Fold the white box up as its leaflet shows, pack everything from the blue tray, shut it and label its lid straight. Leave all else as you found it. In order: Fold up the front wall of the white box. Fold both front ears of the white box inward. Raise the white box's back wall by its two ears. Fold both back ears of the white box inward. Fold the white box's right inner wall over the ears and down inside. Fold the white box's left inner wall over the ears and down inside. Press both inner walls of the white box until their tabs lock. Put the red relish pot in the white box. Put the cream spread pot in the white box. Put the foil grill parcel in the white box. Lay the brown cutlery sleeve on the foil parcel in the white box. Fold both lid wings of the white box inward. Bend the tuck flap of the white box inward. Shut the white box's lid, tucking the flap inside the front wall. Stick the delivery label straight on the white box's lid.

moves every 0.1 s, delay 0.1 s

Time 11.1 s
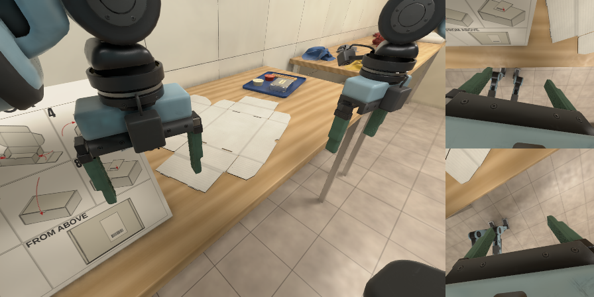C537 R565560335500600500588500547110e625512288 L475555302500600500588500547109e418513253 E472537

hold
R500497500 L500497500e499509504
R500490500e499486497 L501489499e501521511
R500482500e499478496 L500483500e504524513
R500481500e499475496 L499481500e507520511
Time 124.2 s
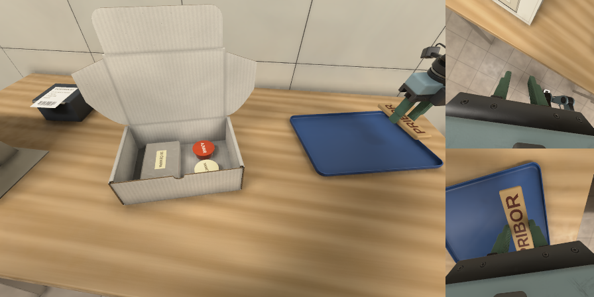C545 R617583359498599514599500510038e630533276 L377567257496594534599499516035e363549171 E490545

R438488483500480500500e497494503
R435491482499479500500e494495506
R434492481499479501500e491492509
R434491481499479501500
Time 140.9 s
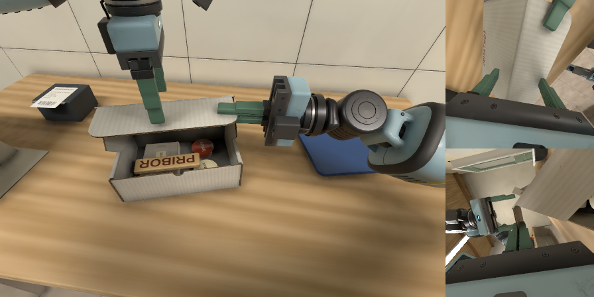C545 R498549320400499506499600505002e619568283 L473548323499600500517500401083e415509275 E490545

hold
hold
hold
R500499500499499500528 L500502500
R504499500498499499500 L500503500
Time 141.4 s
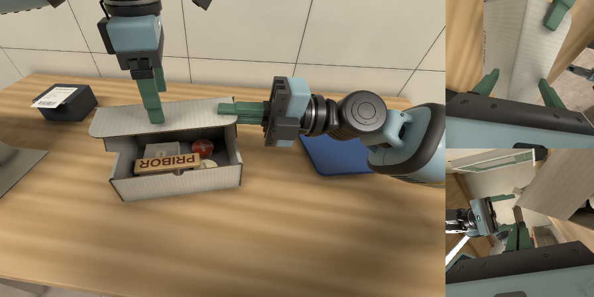C545 R498549320400499506499600505003e619569283 L473548323499600500517500401083e415509275 E490545

R518500500e512496490 L500503501
R533501503499499497500
R536505514500496492500
R531510526501494486500 L500501500
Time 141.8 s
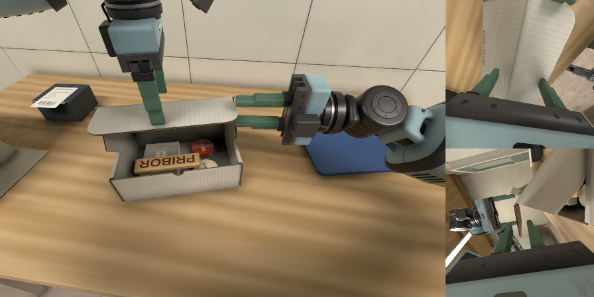C545 R507550321400503504503600503030e623567279 L473549323499600500517500401083e415510276 E490545

R522516541502492479500 L500504499
R514521551503491474500 L500506498
R507525556502492472500e459475542 L500508497
R501529556500494472500e452473540 L500508497
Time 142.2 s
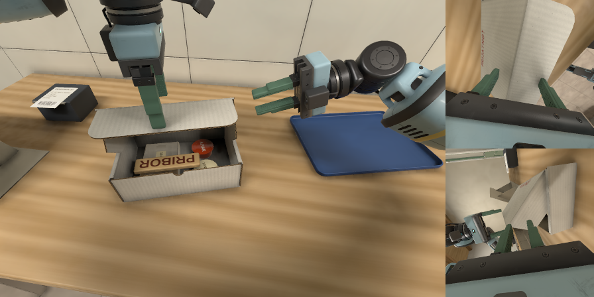C545 R516557340406533493533594508030e618561286 L473550323499600500517500401083e414510276 E490545

R493532551500496474500 L500508497
R485536544500498477500 L500508497
R475540535501500480500 L500509497
R466542526502500483500 L500508497
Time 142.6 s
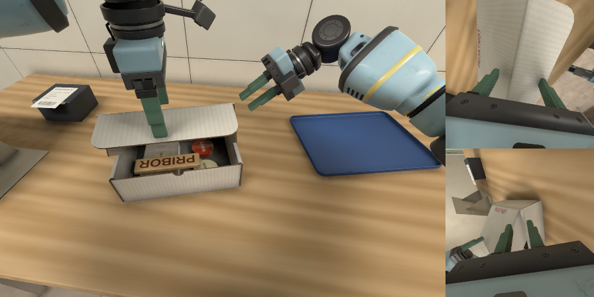C545 R512571360424563487563577510030e596552301 L473554321499600500517500401083e413511276 E490545

R461539515503500487500 L500505498
R460533508503501491500
R461525501502501495500e468501504
R464517496
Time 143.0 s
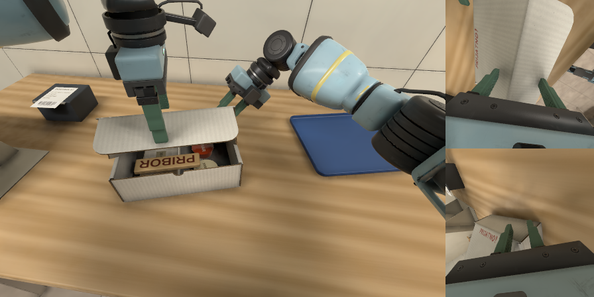C545 R496586366435575489574566512030e575551307 L473555320499600500517500401083e412512276 E490545

R478508496501500499500
R492504499
hold
R500500500
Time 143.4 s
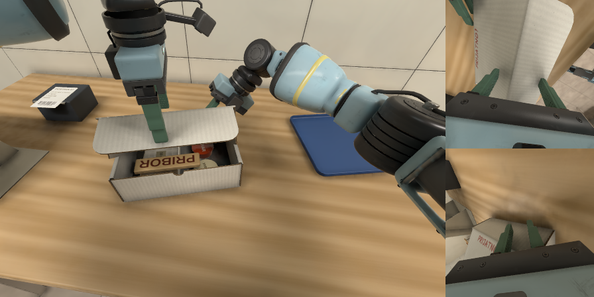C545 R489589365436576489575564513030e568552308 L473555320499600500517500401083e412512276 E490545

hold
R500500500500501500470
R499500498 L498501502500501500500
R499500495 L497502504502501500500
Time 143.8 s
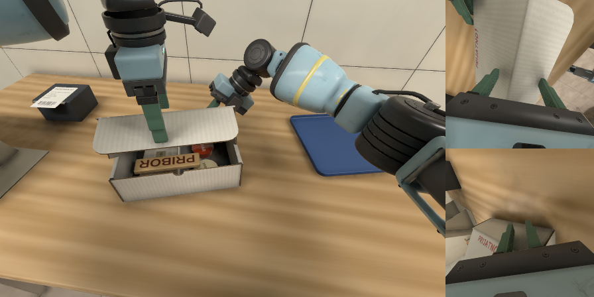C545 R489589365436576490575565512017e568552308 L473555320499600500517500401083e412512276 E490545

R500500494 L497501503512501502500
R500501494 L499501500521500504500e485488488
R500500496 L499505500517500503500
L499512502508501501500
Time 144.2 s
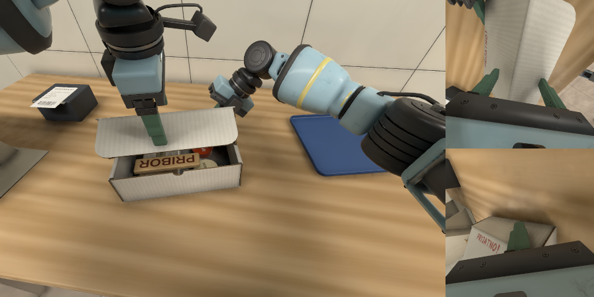C545 R488589362436576490576564512000e571552308 L472555321496598519515519403083e409510273 E490545

L498516506
R500501501 L498517508500500500500
L498517509
L499517509
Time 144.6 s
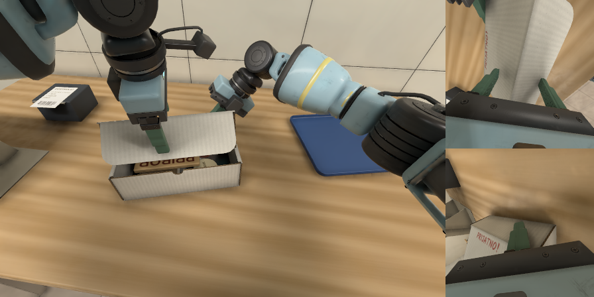C545 R489589362436576490575564512000e571552307 L472561323496597522515522404083e407512273 E490545

L499517510499500500500
L498516511498500500500e504508505
L498516511497500500500e505507505
L498516510497500500500e504509505
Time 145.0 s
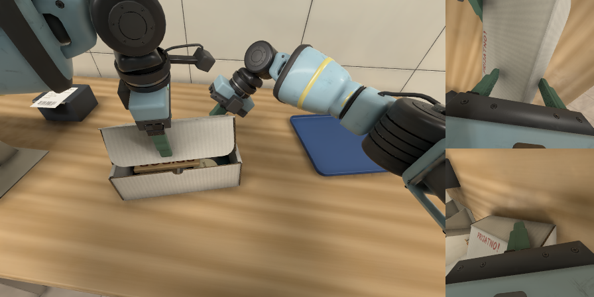C545 R489589362436576490575564512000e571552307 L471568327496598519515520403083e408516275 E490545

L499515507501500500500e500506502
L500514502506500501500
L500512499508500501500
L500511498506500501500
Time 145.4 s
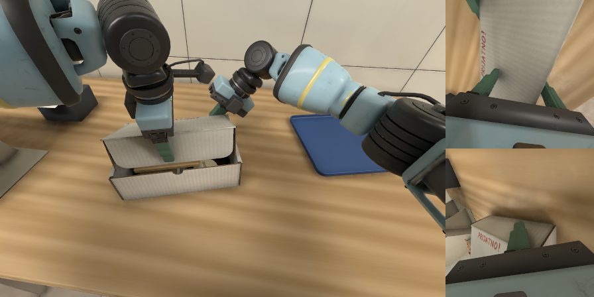C545 R489589362436576490575564512000e571552307 L471573328496597523515523404083e408518276 E490545

L500509497499500500500
L500508497492500499500
L500507497492500499500
hold
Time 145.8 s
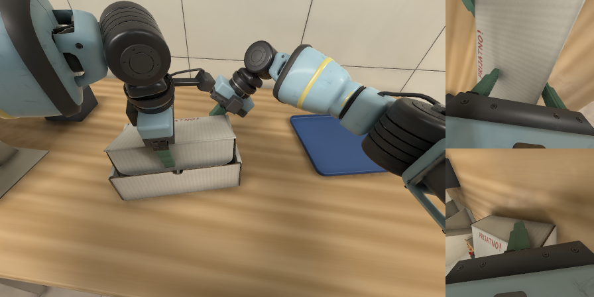C545 R488589362436576490575565512000e571552308 L471575327496598521515522404083e407519276 E490545

L500504500
hold
R500499501 L500504500497500500519
R503494505 L501505497495500499500
R505488510 L501505494492500499500
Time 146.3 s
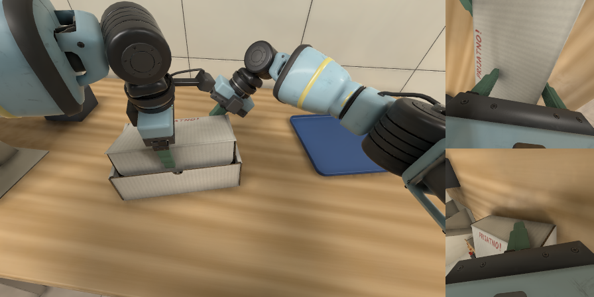C545 R489589362436576490576564512000e571552308 L471576327496598520515520403089e407520277 E490545

R507486513 L501505493488499498500
R506487512 L501508492485500498500
R504492507 L501508494484500498500
L501507495486500498500
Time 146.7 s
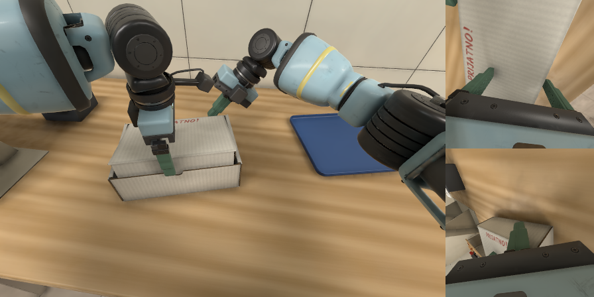C545 R491584367436576490575565512000e567549308 L472578325499600506515506401103e409522278 E490545

L501509497491500498500
R500500500500501500500 L500510498
L500508498498500500500e502500501
Le502500501
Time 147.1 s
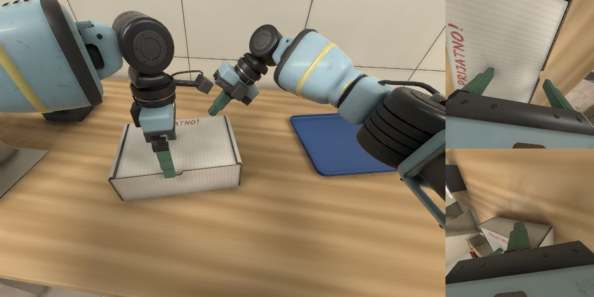C545 R491583367436576490575565512000e567548308 L472580324501600494515494401103e411525280 E490545

hold
hold
R519481500500500495526 L500489498497500500460
R538462500502499490500 L498473496497498499460
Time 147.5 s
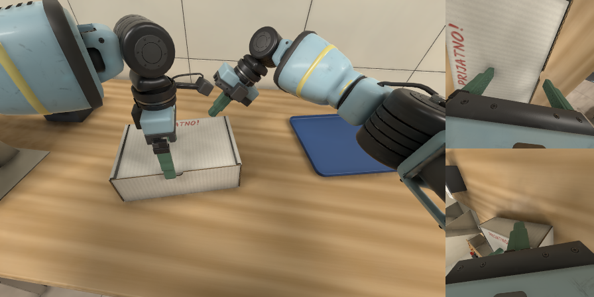C545 R491584368436576490575565512000e567549308 L472581324500600495516495401103e411525280 E490545

R541455500505497488500 L490466491499493499460
R531462498507494487500 L480473485502487499460e475485484
R511471499513487485500 L466484477504479498460e457487473
R492481500518480484500 L455492470506473497460e445492463
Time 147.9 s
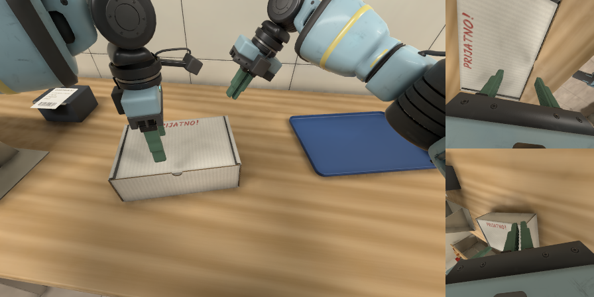C545 R506567367450586493584551519013e574537308 L467569320502600496525495403058e405520276 E490545

R477489501522475482500 L449496467507469496460e442496455
R471494501525472481500 L448499465507468496470
R467495501526470481500e472481496 L449500464507467496500
R467495502527470481500 L448500464507467497500
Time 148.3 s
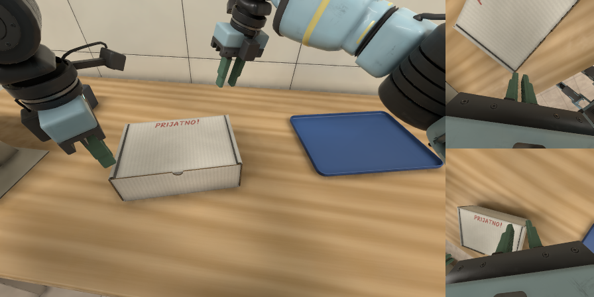C545 R499561367473596509579516559026e564528307 L447567307506599508564502423001e382517257 E490545

R467494502527470481500 L448499465507467497500
R467495502526470481500 L448499465507467496500
R467495502526471482500 L448499465507467496500
R468495501526471482500 L448499464507467497500
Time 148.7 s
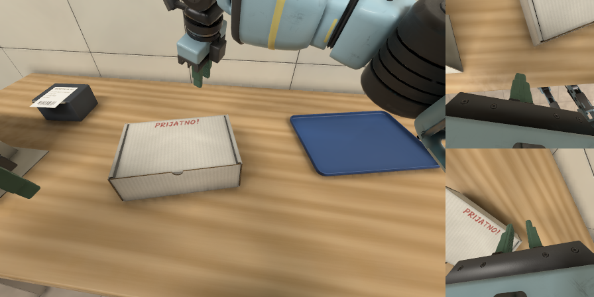C545 R485559368490591539543469585026e554522305 L424566291504597522593504464000e363524230 E490545

R468495501526470481500e488490495 L448499464507467497500
R469495501524472483500 L451499467507470498500
R480497501515483490500 L469500480504481499500
R494499501506494496500 L489501493501493500500
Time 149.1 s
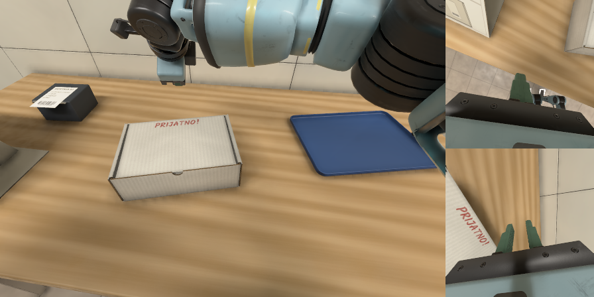C545 R471557369489574567494433574026e549519303 L403566276496594533599501511000e357536202 E490545

hold
hold
hold
R499500499
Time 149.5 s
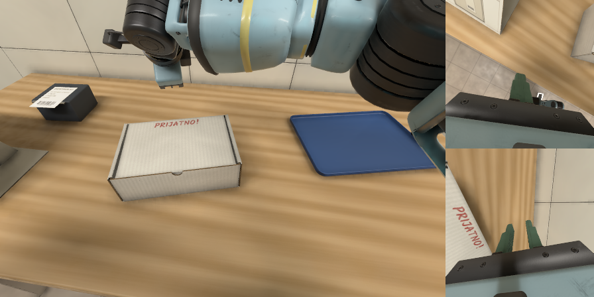C545 R470557369488570570487429569026e548518303 L400566274493594534599501517000e357538199 E490545

hold
R499500499
hold
hold
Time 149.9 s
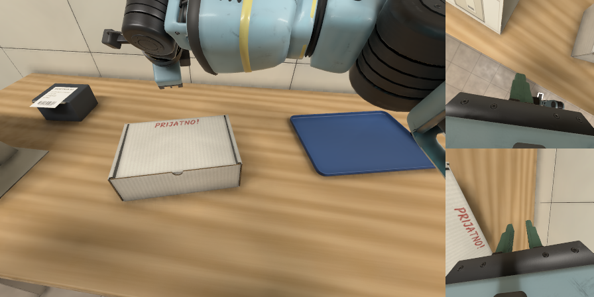C545 R469557369488571570488429569026e548518303 L400566274493594534599501517000e357538199 E490545

hold
B500500501
B503503509
B508508524
B514515540
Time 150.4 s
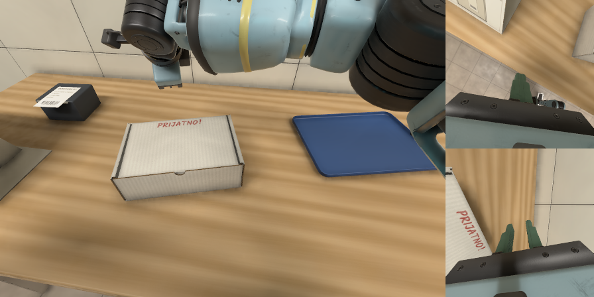C545 R469557369487570570488429569026e549518302 L400566274493594534599501517000e357538200 E490545

B519520554
B522523564
B523525568
B523525568
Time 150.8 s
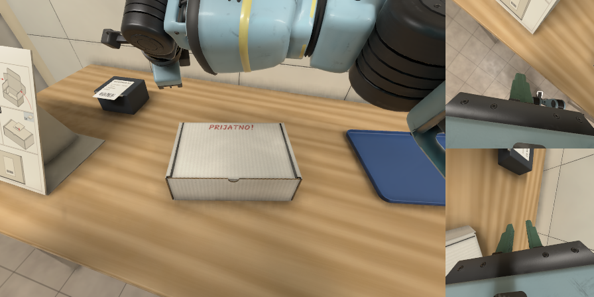C545 R469557368488571570487429570026e552518300 L400566274493594534599501517000e358538201 E490545

B521523563
B517519553
B513514539
R502499499500500501500 B508508523
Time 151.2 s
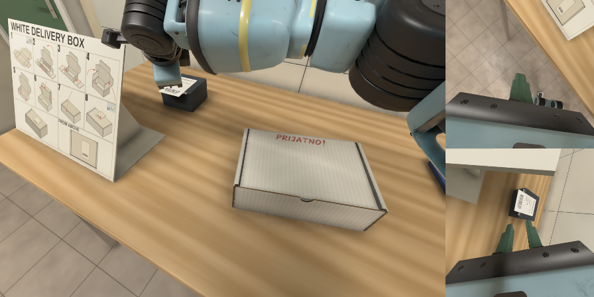C545 R469557368488571570487429570026e551518301 L400566274494594534599500517000e358538200 E490545

hold
hold
hold
hold
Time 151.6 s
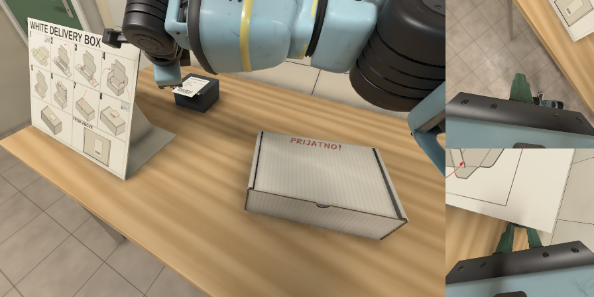C545 R469557369487571570488429570026e548518303 L400566274493594534599501517000e356538199 E490545

hold
hold
hold
R504517512513501502500
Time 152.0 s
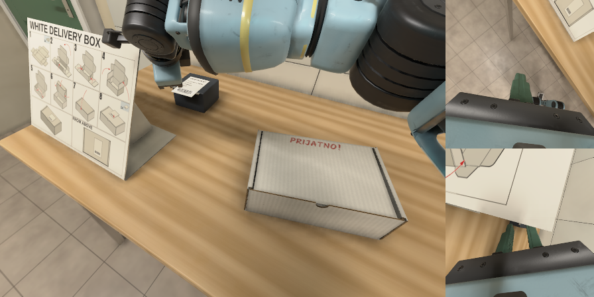C545 R469557369487571570488429570026e548518303 L400566274493594534599501517000e357538199 E490545

R507535523526501504500e510515506
R508544526531500505500
R506540524530500505500
R502536520526500505500
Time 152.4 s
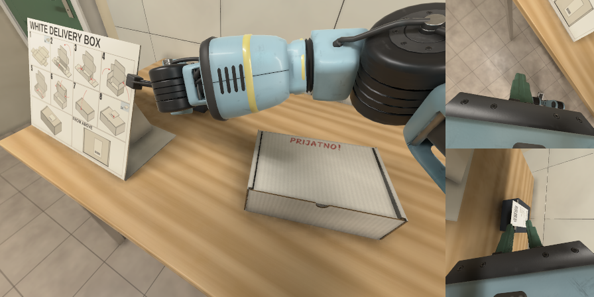C545 R472571378486541590493409541026e550525305 L400566274493594534599501517000e357538199 E490545

R499527518521500504500
R498517517515500502500
R497508517508499501500
R497503518
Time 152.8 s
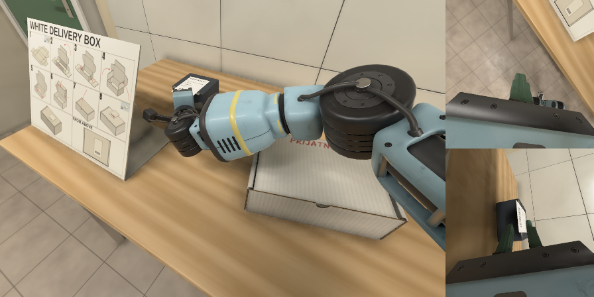C545 R472581386484515598498401515026e546541306 L400566274493594534599501517000e357538199 E490545

R498501519
R498500515
R499500507e494500499
hold
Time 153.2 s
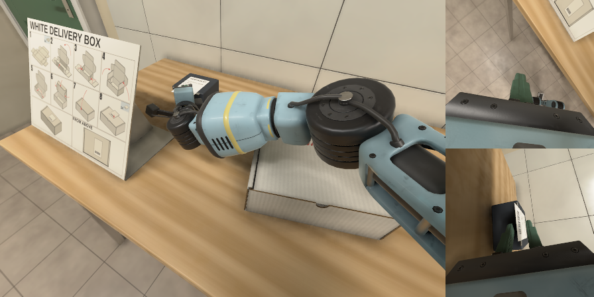C545 R471582393484514598498401514026e543544305 L400566274493594534599501517000e357538199 E490545

hold
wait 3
R501500501
hold
hold
